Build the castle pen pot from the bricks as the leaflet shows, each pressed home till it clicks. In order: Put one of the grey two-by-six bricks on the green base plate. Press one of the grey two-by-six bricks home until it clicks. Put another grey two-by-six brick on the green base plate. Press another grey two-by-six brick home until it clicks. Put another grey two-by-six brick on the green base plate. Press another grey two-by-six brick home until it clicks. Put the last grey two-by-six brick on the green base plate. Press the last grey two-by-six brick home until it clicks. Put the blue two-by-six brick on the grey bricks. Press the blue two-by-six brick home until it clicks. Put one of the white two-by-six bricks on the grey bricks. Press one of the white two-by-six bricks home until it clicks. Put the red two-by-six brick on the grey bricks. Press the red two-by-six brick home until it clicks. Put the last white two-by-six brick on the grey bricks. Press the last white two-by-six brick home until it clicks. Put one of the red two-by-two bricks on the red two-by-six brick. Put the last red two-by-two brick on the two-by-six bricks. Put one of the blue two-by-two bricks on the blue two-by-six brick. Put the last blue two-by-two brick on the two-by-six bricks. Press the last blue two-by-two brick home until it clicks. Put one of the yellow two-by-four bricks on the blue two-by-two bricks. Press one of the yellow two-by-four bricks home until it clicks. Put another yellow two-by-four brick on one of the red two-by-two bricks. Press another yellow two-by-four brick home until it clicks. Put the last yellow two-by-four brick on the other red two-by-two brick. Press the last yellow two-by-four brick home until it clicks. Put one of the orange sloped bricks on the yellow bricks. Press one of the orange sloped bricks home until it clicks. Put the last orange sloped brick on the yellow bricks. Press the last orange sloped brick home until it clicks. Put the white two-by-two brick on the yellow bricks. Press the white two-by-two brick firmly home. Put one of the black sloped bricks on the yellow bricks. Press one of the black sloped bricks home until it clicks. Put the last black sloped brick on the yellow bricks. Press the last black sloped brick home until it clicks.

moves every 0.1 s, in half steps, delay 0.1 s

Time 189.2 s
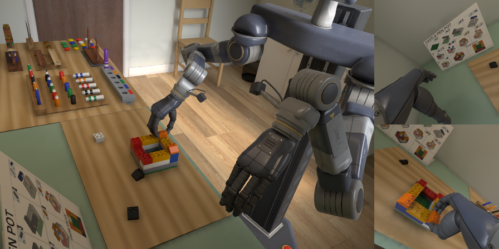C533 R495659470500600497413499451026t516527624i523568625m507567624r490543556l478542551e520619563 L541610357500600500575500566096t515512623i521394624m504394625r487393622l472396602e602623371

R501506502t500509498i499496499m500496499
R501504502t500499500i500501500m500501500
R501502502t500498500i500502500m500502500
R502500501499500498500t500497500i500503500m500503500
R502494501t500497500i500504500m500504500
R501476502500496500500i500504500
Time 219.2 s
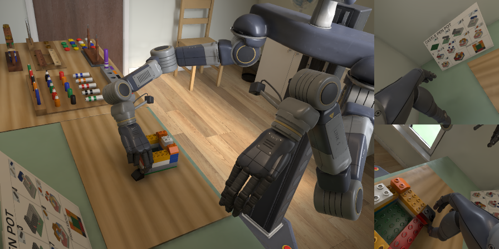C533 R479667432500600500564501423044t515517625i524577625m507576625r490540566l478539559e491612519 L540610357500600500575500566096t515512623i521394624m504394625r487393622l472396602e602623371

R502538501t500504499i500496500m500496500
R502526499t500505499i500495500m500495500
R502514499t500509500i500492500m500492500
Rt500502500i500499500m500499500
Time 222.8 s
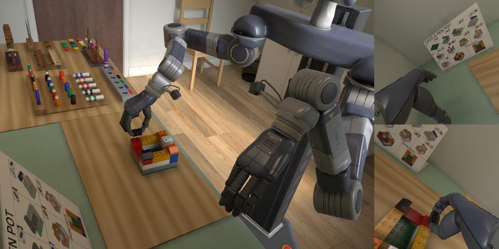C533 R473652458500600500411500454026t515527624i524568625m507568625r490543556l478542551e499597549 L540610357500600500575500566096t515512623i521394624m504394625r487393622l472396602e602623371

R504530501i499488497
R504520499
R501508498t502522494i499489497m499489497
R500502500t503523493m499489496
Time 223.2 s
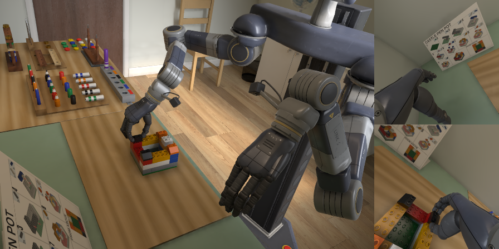C533 R474658458500600501412500453026t515526624i524567625m507568625r490543556l478542551e499599549 L540610357500600500575500566096t515512623i521394624m504394625r487393622l472396602e602623371

R499502502t503526492i498488497m499488496
R499502504500500500500t503528490i498487496m499487495
R502502506t503529490
R505502503t503525492i499488497m500489496
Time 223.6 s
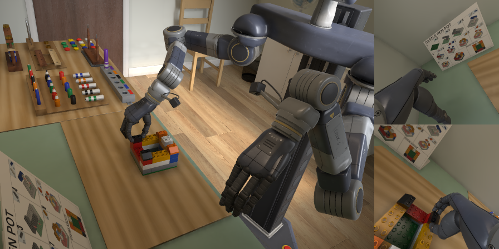C533 R473658458500600501412500453026t515527624i523568625m506567625r490543556l478542551e500599550 L540610357500600500575500566096t515512623i521394624m504394625r487393622l472396602e602623371

R506504500t503526491i499487496m500488495
R504508501498500499500t503532488i498484495m500485494
R502514501495500497500t504533487i498483495m499484494
R501514504495500497500
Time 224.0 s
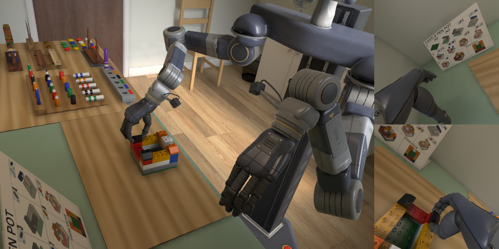C533 R474659458500600499412499453026t515527624i523568625m506567625r490543556l478542551e500601550 L540610357500600500575500566096t515512623i521394624m504394625r487393622l472396602e602623371

hold
Ri498483494
hold
hold
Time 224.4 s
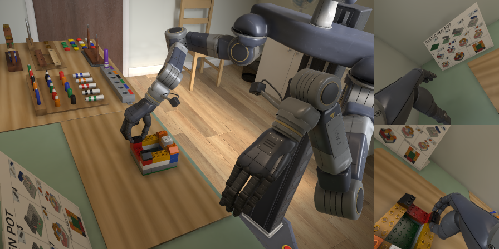C533 R474659458501600497412499453025t515527624i523568625m506567625r490543556l478542551e501601551 L541610357500600500575500566096t515512623i521394624m504394625r487393622l472396602e602623371

Rt502517495i499491498m500492497
R501506502t500501500i500500501m500499500
R501504502t500499500i500502500m500501500
R502502501t500498500i500503500m500503500
R502500501t500497500i500504500m500504500
R502494501t500495500i500504500m500505500r500499502l500499501
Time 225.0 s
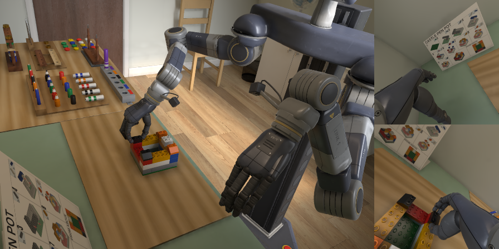C533 R473659458501600498412500453030t515525624i523571626m506570625r490543556l478542551e501601551 L540610357500600500575500566096t515512623i521394624m504394625r487393622l472396602e602623371

R501476502500494500500t500494500i500502500m500502500r500500504l501498505
R501460504500486500500t500497500r500499504l500499503
R500464506502470499500r500497504l501498504
R500478506503452497500t500501501r500497504l501498503e512462521
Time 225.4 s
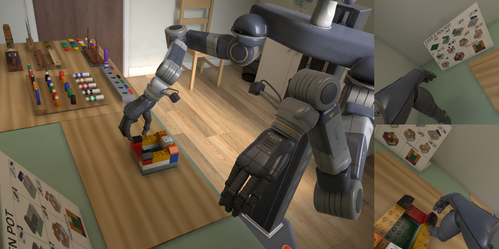C533 R473654459502600498416500446039t515520624i523573626m506573625r490542560l478540554e502596554 L540610357500600500575500566096t515512623i521394624m504394625r487393622l472396602e602623371

R498488507503440497500r500499505e512460521
R496492507502434499500t500501500l500500502e508460512
R494492510502432499500r500500502e504484505
R496490509504430499500r500500501l500500501
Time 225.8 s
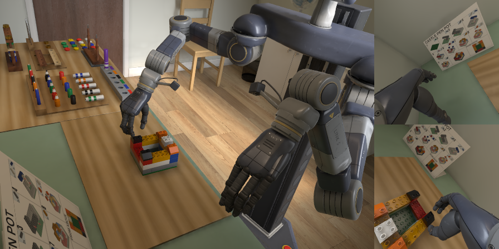C533 R472651460503600502448503414037t515521625i523573626m506573625r490540565l479539558e504589557 L540610357500600500575500566096t515512623i521394624m504394625r487393622l472396602e602623370

R498494509504428499500l500500501
R500496506504424501500
R500500508504424501500e478528467
R498502509502426501500e474516460
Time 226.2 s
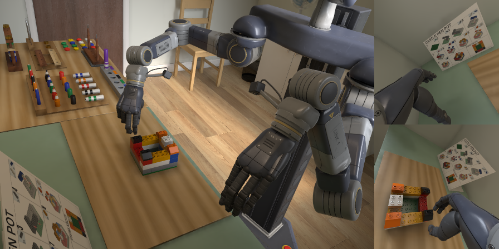C533 R471650462501600506501506400037t515521624i523573626m506573625r490540566l478539559e501596553 L540609357500600500575500566096t515512623i521394624m504394625r487393622l472396602e602623370

R500506508503436503500e477514463
R500512506503450503500e481510468
R501512504502468501500
R502510501
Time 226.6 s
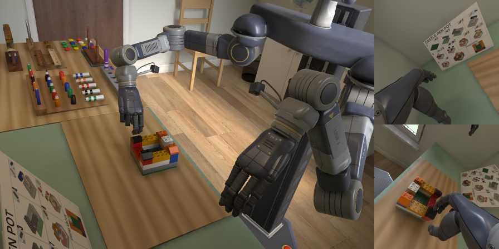C533 R470652464497600508543508410037t515521624i523573626m506573625r490540566l478539559e497598547 L540610357500600500575500566096t515512623i521394624m504394625r487393622l472396602e602623371

R502512501
R502516501
R501520502
R500520500m501501501
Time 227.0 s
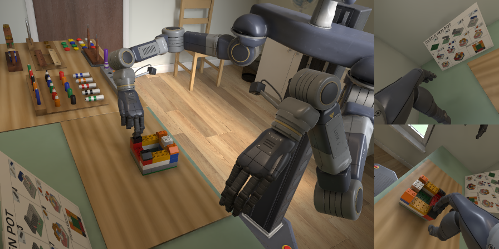C533 R470654464497600507545508411035t515521624i523570625m506572624r490540566l478539559e498600546 L541609357500600500575500566096t515512623i521394624m504394625r487393622l472396602e602623371

R502522499i501504501m501503502
R502524499i501506501m501505503
R502526501i501509501m500507504
Ri501510501m500508504
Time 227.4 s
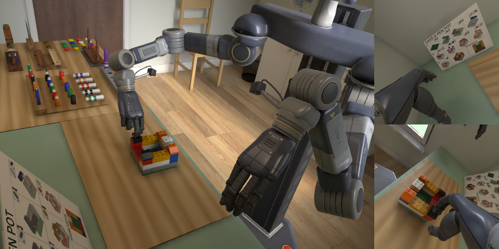C533 R470655464497600506545507411031t515521624i523566624m506568622r490540566l478539559e498601546 L541609357500600500575500566096t515512623i521394624m504394625r487393622l472396602e602623371

Ri501512502m500510505
Ri501513502m500511505
Ri501514502m500512506
R499510504i502515502m500513506
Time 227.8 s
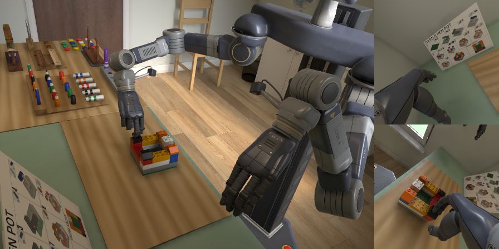C533 R470655464497600505545506411032t515521624i523567624m506568623r490540566l478539559e498601547 L541610357500600500575500566096t515512623i521394624m504394625r487393622l472396602e602623371

R496488509i502516502m501514506e496480499
R498474507499500498500t500496500i502518500m500517504e499482504
R503468503490500494500t500499500i501510500m500510502
R511462501490508494500t500492500i499504499m500507498
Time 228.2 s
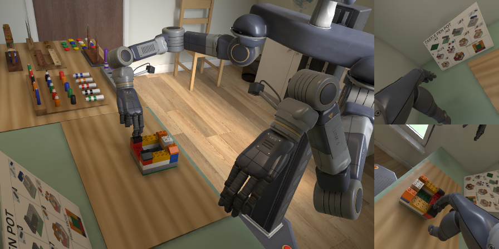C533 R469651465498600504546504411050t515519624i525585626m507584629r490540566l478539559e498599548 L540610357501600500575499566096t515512623i521394624m504394625r487393622l472396602e602623370

R519454493495520497500t500489500m500502497
R534450480498536501500i499499500m500500497e513472525
R550448471500552500500e517454531
R559450467500560500500e519442532
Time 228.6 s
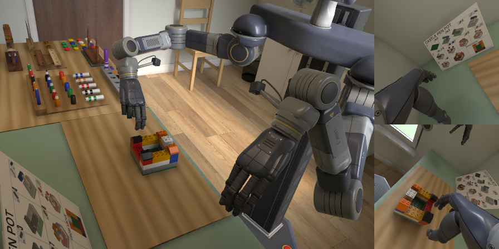C533 R475641462500600501527500404062t515509624i524586625m506586626r490540566l478539559e502593554 L540609357500600500575500566096t515512623i521394624m504394625r487393622l472396602e602623371

R562454464500564500500
R553464468500554500500
R539474476500538500500
R523484487498524499500
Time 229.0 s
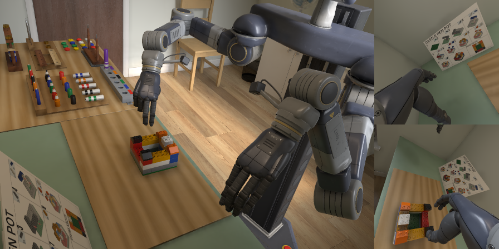C533 R486633455500600501485501401062t515508624i524586625m506586625r490540566l478539559e504579556 L541609357500600500575500566096t515512623i521394624m504394625r487393622l472396602e602623371

hold
hold
hold
hold
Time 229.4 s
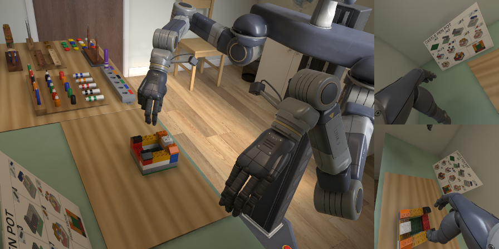C533 R488631454501600500478500403062t515508624i524586625m506586625r490540566l478539559e504578556 L540610357500600500575500566096t515512623i521394624m504394625r487393622l472396602e602623371

hold
hold
hold
hold
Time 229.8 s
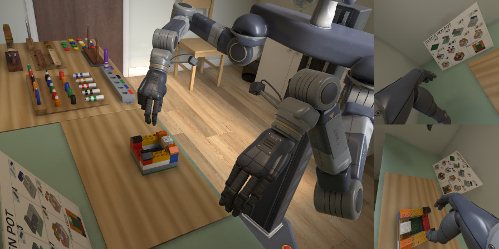C533 R488631454501600500478500402062t515508624i524586625m506586625r490540566l478539559e504578556 L540610357500600500575500566096t515512623i521394624m504394625r487393622l472396602e602623371

hold
hold
hold
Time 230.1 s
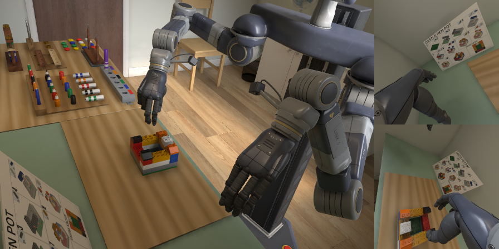C533 R488631454501600500478500402062t515508624i524586625m506586625r490540566l478539559e504578556 L540610357500600500575500566096t515512623i521394624m504394625r487393622l472396602e602623371

hold
hold
hold
hold
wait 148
done
